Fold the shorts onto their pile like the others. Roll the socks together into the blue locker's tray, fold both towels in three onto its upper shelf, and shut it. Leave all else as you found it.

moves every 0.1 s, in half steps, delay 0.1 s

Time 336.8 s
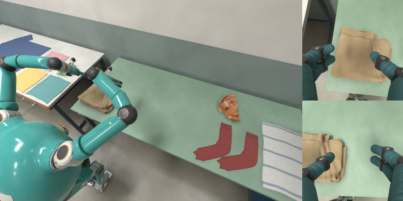C554 R438676415519584551594500466066t500458645i512540646m488541646e477637328 L375676438519584551594500465065t500542646i512459646m488459647e290630410

B500474500
B499473500
B499472500
B500471500
B500470500
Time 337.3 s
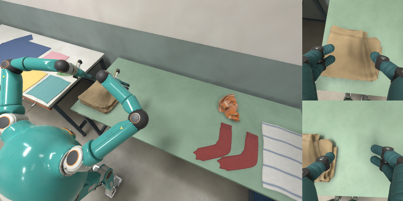C554 R452676409519584551594500466066t500458645i512540646m488541646e491637322 L388676432519584551594500465065t500542646i512459646m488459647e303630404

B500470500
B500468500
B500467500
B500466500
B500466500
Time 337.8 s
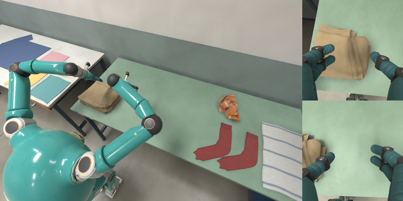C554 R467676402519584551594500466066t500458645i512540646m488541646e507637315 L404676426519584551594500465065t500542646i512459646m488459647e319630397

B500465500
B500464500
B500463500
B500463500
B499462500
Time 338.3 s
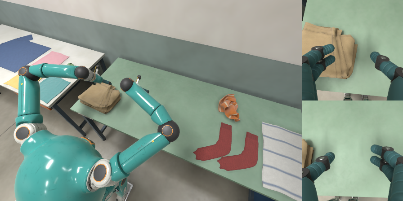C554 R487676394519584551594500466066t500458645i512540646m488541646e525637308 L424676417519584551594500465065t500542646i512459646m488459647e338630389

B499462500
B500462500
B500461500
B500460500
B500459500
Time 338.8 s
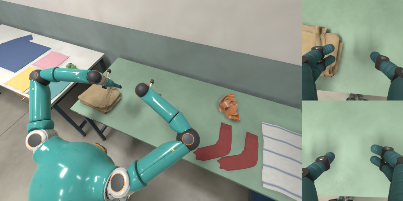C554 R505676386519584551594500466066t500458645i512540646m488541646e544637299 L442676410519584551594500465065t500542646i512459646m488459647e357630381

B500459500
B500460500
B500459500
B500459500
B499459500
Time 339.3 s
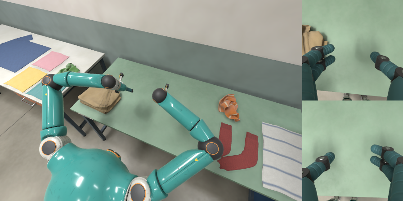C554 R525676377519584551594500466066t500458645i512540646m488541646e565637290 L462676401519584551594500465065t500542646i512459646m488459647e378630372

B499459500
B500459500
B500459500
B500459500
B500459500
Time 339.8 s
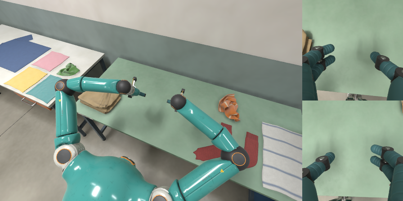C554 R546676368519584551594500466066t500458645i512540646m488541646e586637281 L483676392519584551594500465065t500542646i512459647m488459647e398630363

B500459500
R500500500 B500459500
B500460500
B500460500
B499461500
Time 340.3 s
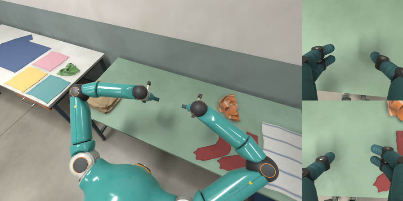C554 R567676359519584551594500466066t500458645i512540646m488541646e606637272 L503676383519584551594500465065t500542646i512459647m488459647e419630354

B499461500
B500462500
B500462500
B500463500
B500463500
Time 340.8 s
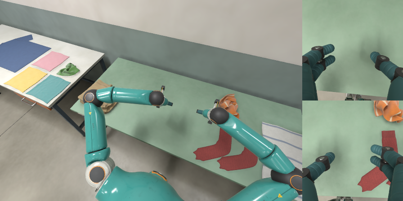C554 R588676350519584551594500466066t500458645i512540646m488541646e625637264 L525676374519584551594500465065t500542646i512459646m488459647e438630346

B500464500
B500464500
B500465500
B500466500
B500467500
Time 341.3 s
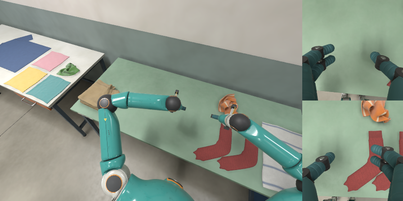C554 R604676343519584551594500466066t500458645i512540646m488541646e643637256 L541676367519584551594500465065t500542646i512459647m488459647e456630338

B499468500
B499469500
B500470500
B500471499
B500472500
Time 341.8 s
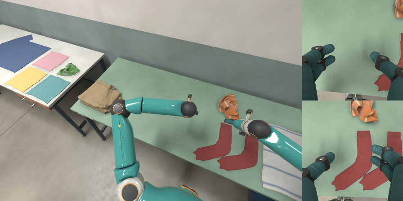C554 R620676336519584551594500466066t500458645i512540646m488541646e658637249 L556676360519584551594500465065t500542646i512459647m488459647e471630331

B500473500
B500474500
B500475500
B500477500
B500478500
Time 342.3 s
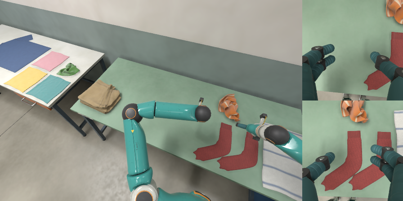C554 R633676331519584551594500466066t500458645i512540646m488541646e671637244 L569676354519584551594500465065t500542646i512459647m488459647e484630326

B500479500
B500480500
B500481500
B500483500
B500484500
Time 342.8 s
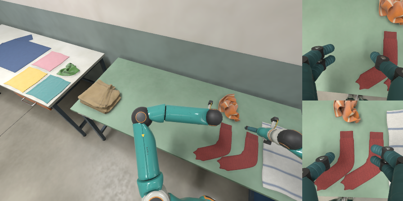C554 R643676326519584551594500466066t500458645i512540646m488541646e681637240 L580676350519584551594500465065t500542646i512459647m488459647e494630322

B500485500
B500487500
B500489500
B500490500
B500491500
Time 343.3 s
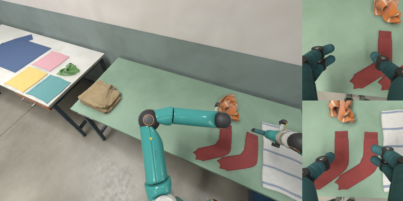C554 R650676323519584551594500466066t500458645i512540646m488541646e687637237 L587676347519584551594500465065t500542646i512459647m488459647e500630319

B500492500
B500494500
B500495500
B500497500
hold
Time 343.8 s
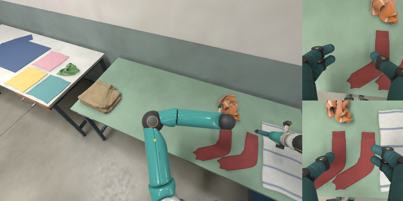C554 R653676322519584551594500466066t500458645i512540646m488541646e690637236 L589676346519584551594500465065t500542646i512459647m488459647e503630318

hold
hold
B500499501
B502495507
B504489515
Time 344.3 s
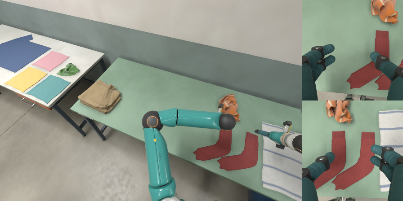C554 R652676323518584551594500466066t500458645i512540646m488541646e691637237 L589676346519584551594500466065t500542646i512459646m488459647e503630317

B507483522
B509477529
B511473536
B512469541
B513467543
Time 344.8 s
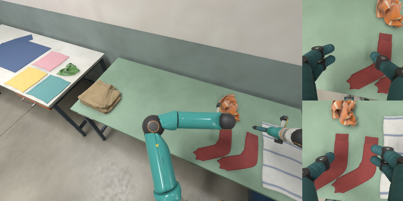C554 R652676332512584553597500477066t500458645i512540646m488541646e700637252 L586676348513584553597500477065t500542646i512459646m488459647e504630309

B514466546
B515466547
B514466546
B513468542
B512471538
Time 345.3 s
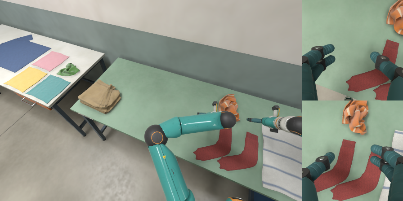C554 R649676346504584554600500493066t500458645i512540646m488541646e710637275 L582676351504584554600500492065t500542646i512459646m488459647e507630298

B511474534
B508479528
B506485521
B504490514
hold
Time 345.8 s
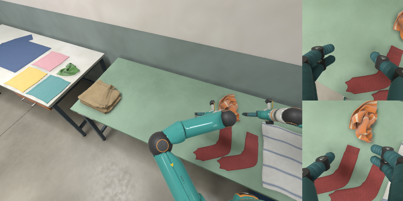C554 R647676354498584554600500504066t500458645i512540646m488541646e714637289 L579676352498584554600500503065t500542646i512459646m488459647e509630293

hold
hold
hold
hold
hold
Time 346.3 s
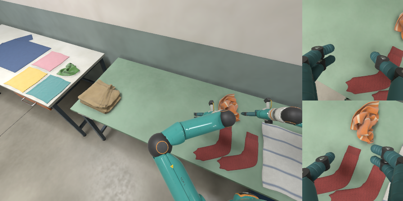C554 R646676354498584554600500504066t500458645i512540646m488541646e714637289 L579676352498584554600500504065t500542646i512459647m488459647e509630293

R518520498493486495500t500509500i500492500m500492500 L517520479494498500500t500492500i500508500m500508500
R536540497488474491500t500512500i500488500m500488500 L532540457486498499500t500488500i500512500m500512500
R545548496486470492500t500512500i500488500m500488500 L541548450483498500500t500492500i500508500m500507500
R543548495486468492500t500503500i500498500m500497500 L541546450483496500500t500492498i500506499m500506499
R542548497485468490500t500509498i500494499m500494499 L541548450484496498500t500497500i500503500m500503500
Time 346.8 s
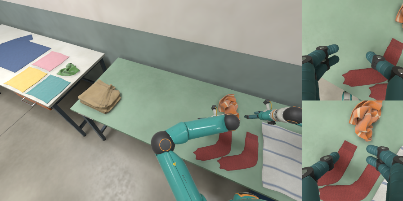C554 R654686353492589545596495526043t500470646i512530647m488530646e720642286 L587686342498590544600500506046t500531645i512469646m488469647e515632297

R542546497485470490500t500504500i500497500m500497500 L539548449484498498500t500491498i500507499m500507499
R541546494487470490500i500495500m500495500 L539548449482498497500t500481494i500515496m500515496
R541548494487468490500t500506499i500495499m500495499 L540546451481498499500t500496500i500503500m500504500e536506518
R542548497485468490500t500518494i500486496m500486496 L541548450483498500500t500507502i500496501m500496501
R542548497485470490500t500499500i500499500m500499500 L539546449484496498500
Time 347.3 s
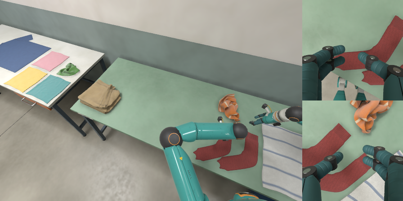C554 R665698352490595531585492551031t500477645i512524646m488524646e725647283 L597698329498595531600499508024t500519643i512478645m488478645e524634302

R541548494485470490500 L537548450484496498500
R540548496487468490500i500506502 L539546451484498498500
R540548496487468490500m500503501 L541548450482498497500
R540548496485470490500e500510504 L541548450482496497500
R538548496485470490500 L539546451483496500500
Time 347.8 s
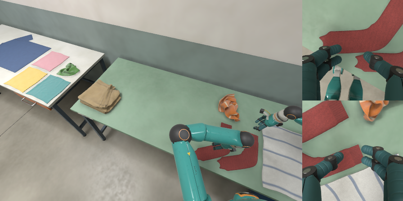C554 R676711350493599515566494575033t500474645i512524646m488524646e726651283 L608711314499599516599499511040t500529645i512472646m488472646e535641308

R540548496487468490500 L539548451483498500500
R542548497487468490500 L540548451484498498500
R538544496487472490500 L537544454484498498500
R523528496492482493500 L522526470490498498500
L506510490
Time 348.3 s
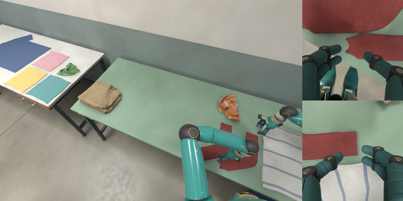C554 R687724349499600500543500590033t500474645i512524646m488525646e726656285 L618723301500600500599500514040t500529645i512472646m488472646e545649311

hold
hold
R498522499 L500520500e502502501
R497542497 L500540500
R497550497 L499548497
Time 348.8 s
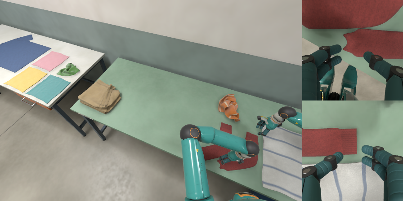C554 R687728348500600500542500591033t500474645i512524646m488525646e725657286 L618728301500600500599500514040t500529645i512472646m488472646e546651312

R497548497500502500500 L499546497
R498550495 L499546497
R497548497 L498546499
R499534497 L500532500
R500520500 L500518500
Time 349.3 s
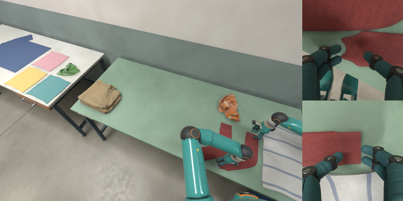C554 R686740347500600500542500591033t500474645i512524646m488525646e725663287 L618739300500600500599500514040t500529645i512472646m488472646e547658313

R500512500 L500512500
R500512500 L500512500
R500512500 L500512500
R500512500 L501510498
R500508500 L500506500
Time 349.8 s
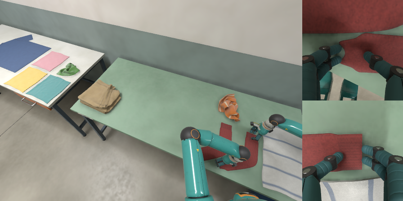C554 R686743347500600500543500591033t500474645i512524646m488525646e725664287 L618742300500600500599500514039t500529645i512472646m488472646e548660313

L498506499
hold
Rt500500501 Lt500501501
Rt500503500i500497500m500497500 Lt500497501i500503501m500504501
Ri500496500m500496500 Lt500496500i500504500m500504500
Rt500504500m500496500 Lt500495500i500505500m500505500
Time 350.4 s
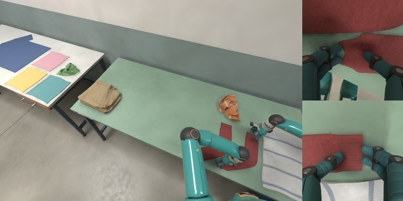C554 R686744347500600500543500591030t500476645i512522646m488523646e725664287 L618742300501600500599499514036t500527645i512474647m488473647e547660313

Rt500504500i500496500m500496500 Lt500495500i500505500m500505500
Ri500496500m500496500 Li500505500m500505500
Rt500504500i500496500m500496500 Lt500496500i500505500m500505500
Ri500496500m500496500 Lt500496500i500505500m500505500
Rt500503500i500496500m500496500 Lt500496500i500505500m500505500
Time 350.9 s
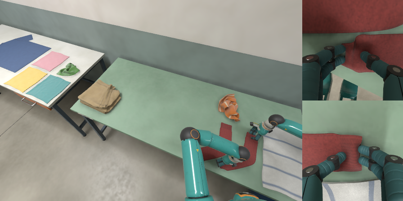C554 R686744347500600500543500590019t500481645i512516646m488517646e725664287 L618743300501600500599499514023t500521645i512481646m488481646e547660313

Rt500503500i500496500m500496500 Lt500496500i500505500m500505500
Ri500496500m500496500 Lt500496500i500505500m500505500
Rt500503500i500496500m500496500 Lt500496500i500505500m500505500
Rt500503501i500496500m500496500 Lt500496500i500505500m500505500
Rt500503501i500496500m500496500 Lt500496500i500505500m500505500
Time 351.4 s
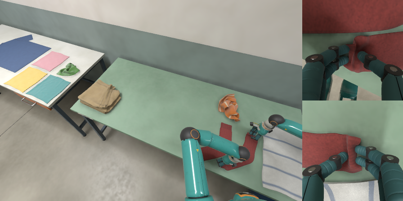C554 R686744347500600500543500591010t500484645i512511646m488512646e725664287 L618743300501600500599499514012t500517645i512488647m488487647e547660313

Rt500503500i500496500m500495500 Li500505500m500505500
Rt500505500i500496500m500495500 Lt500496501i500505500m500505500
Ri500496500m500495500 Li500505500m500505500
Rt500504500i500495500m500495500 Lt500496500i500505500m500505500
Rt500499500i500495500m500495500 Lt500501500i500505500m500505500
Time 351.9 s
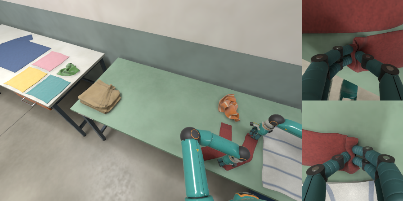C554 R686744347500600500543500591001t500488645i512506647m488505647e725664287 L618742300501600500599499514001t500512646i512495647m488494647e547660313

Ri500494500m500494500 Lt500501500i500506500m500505500
Rt500501500i500498499m500498499 Lt500495498i500504498m500504498
Rt500513495i500491495m500491495 Lt500483493i500512494m500511494
Rt500524488i500483490m500483490 Lt500473485i500519488m500519488
Rt500530482i500478486m500478486 Lt500471483i500521487m500521488
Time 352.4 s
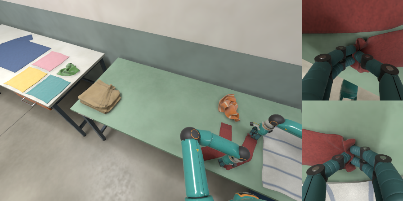C554 R686744347500600500543500591000t500489645i512503646m488502646e725664287 L618743300501600500599499514000t500511645i512498646m488498646e547660313

Rt500528483i500478487 Lm500520488
hold
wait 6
R500490500 L499490502
R496476499 L501478503
R494468500 L500470504
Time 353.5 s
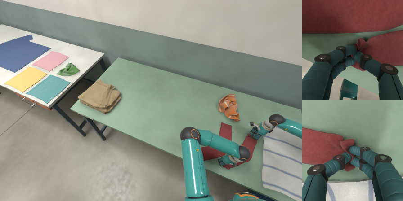C554 R685741347500600500543500590000t500490644i512503646m488502646e725663287 L618740300500600500599500514000t500510644i512499646m488499645e547659313

R494468500 L500468504
R490466503e495478502 L495466507
R485466505 L490466509
R483464506 L486466508500498500500
R483466506 L486466508
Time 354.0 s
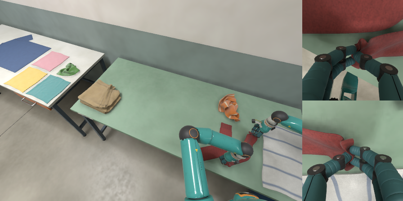C554 R682732348500600500543500590000t500490644i512503646m488502646e724659288 L616731302500600500599500515000t500510644i512499646m488499645e544653312

R484466507 L487466510
R481468505500498500500 L486470509499498502500
R468478511 L472480511
R455490517500498500500 L461490513500498500500e458488492
R448496518500496500500 L454496514500496500500e454490491
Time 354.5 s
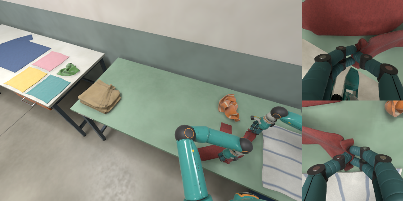C554 R675725351500600500542500591000t500490644i512503646m488502646e719657292 L610725305500600500599500516000t500510644i512499646m488499645e536649310

R448496518 L454494514e451492489
R450496517500498500500 L454496512500498500500e453496488
R448494518500498500500 L454496512500498500500
R448496518500496500500 L454498514
R448496518 L454496514500496500500
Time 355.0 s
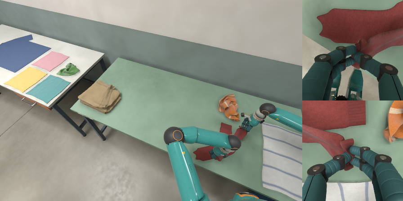C554 R660724356500600500539500592000t500490644i512503646m488502646e709657299 L597723309500600500598500519000t500510644i512499646m488499645e524648307

R449496516500498500500 L454496514
R451496515500498500500 L457496511499498502500
R470496512 L474498507
hold
hold
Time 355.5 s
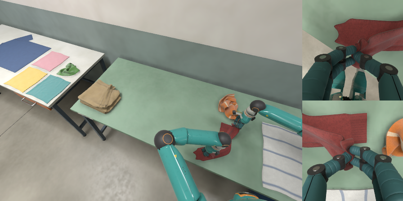C554 R651723359500600500537500593000t500490644i512503646m488502646e701658304 L589723311499600500598500521000t500510644i512499646m488499645e516648304

hold
hold
hold
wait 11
R492514503 L496512505501498498500
R486526508 L493526508
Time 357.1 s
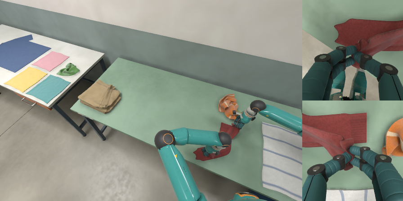C554 R650725359500600500537500593000t500490644i512503646m488502646e701659304 L588724312500600500598500521000t500510644i512499646m488499645e515648304

R483532511500498500500 L493532508
R483530511 L494530509500498500500
R486530509 L494530509
R486530508 L493530506
R489526506 L495526507e499508502
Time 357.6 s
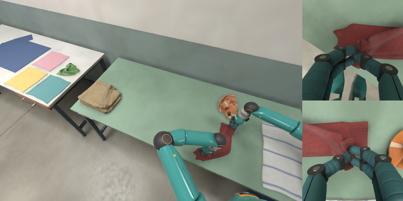C554 R646733362500600500537500593000t500490644i512503646m488502646e696663307 L587732314500600500597500522000t500510644i512499646m488499645e514654304

R491522505 L497520503
R495522502 L499518504
R495520502 L499520504
R495520502 L499520504
R494520504 L499518504
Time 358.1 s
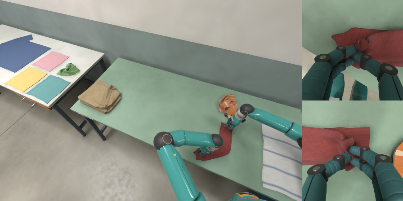C554 R644739363500600500537500593000t500490644i512503646m488502646e694667308 L586738315500600500597500522000t500510644i512499646m488499645e515656305

R496522505 L497518503
R497520503 L497518501
R497512501 L500512500
hold
hold
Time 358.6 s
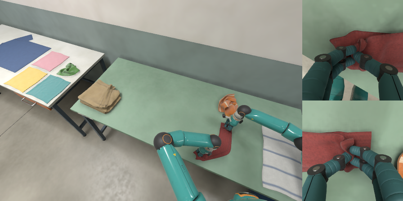C554 R643742363500600500537500593000t500490644i512503646m488502646e692669308 L586741315500600500597500522000t500510644i512499646m488499645e515658305

hold
R501500503t500527484i500479488m500479488 L496500500t500474484i500520488m500519489
R502500505t500517490i500490493m500490493 L494500500t500484491i500509494m500508494
R502500505t500497498i500510499m500511499 L494500498t500505499i500487500m500487500
R502500505t500482501i500522501m500522501 L494500498t500520501i500478501m500474501
R502500505t500478502i500526501m500526501 L492500499t500524502i500471501m500473502
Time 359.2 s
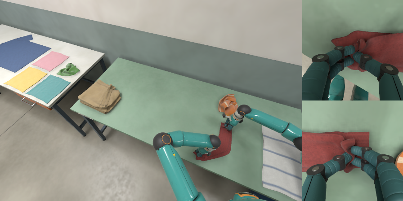C554 R644742364500600500536500593017t500482644i512516646m488515646e692669308 L584741315500600500597500522019t500520644i512485646m488483646e514658305

R502500505t500481502m500521501 L492500499m500479501
R502500505t500492501i500509500m500510500 L494500500t500508500i500488500m500490500
R502500505t500498500 L494500498t500502500i500496500m500497500
R502500505 L494500498
R502500507t500501500 L494500498
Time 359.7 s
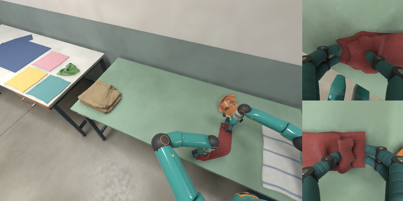C554 R645742366500600500537500593043t500469645i512529646m488529646e691669309 L582741315500600501597500522046t500532645i512469646m488469647e512658304

L494502498
R500500504 L492502499
R502500505 L492500499
R502500505 L494500498
R502500505 L494500498
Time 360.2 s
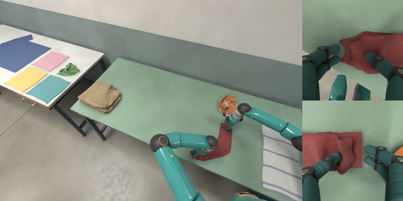C554 R645742367500600500537500593042t500470645i512529646m488529646e690670309 L581741314500600500597500522046t500532645i512469646m488469647e510658303

R502500505 L494500500
hold
hold
hold
R503468499 L501506498
R506438496e510460497 L501510498
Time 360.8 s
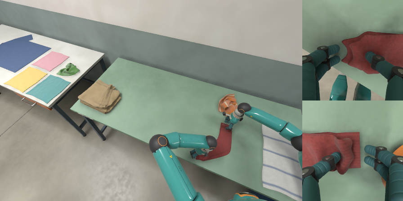C554 R646740368500600500537500593042t500470645i512529646m488529646e690669309 L580742314500600500597500522046t500532645i512469646m488469647e510658303

R513436490500504500500 L501508498
R521452485498508499500 L499506497
R524460482497510501500 L498508499
R524462483500510500500 L498508499
R514476491500506500500
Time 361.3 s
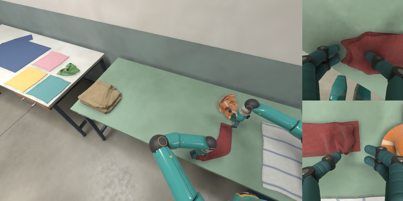C554 R650727364500600500542500591042t500470645i512529646m488529646e697660306 L580742314501600501597499522045t500532645i512469646m488469647e509659303

Lt500501501
hold
hold
hold
Lt500501501
R510492497500504500500 L500508500t500496500i500504500m500505500
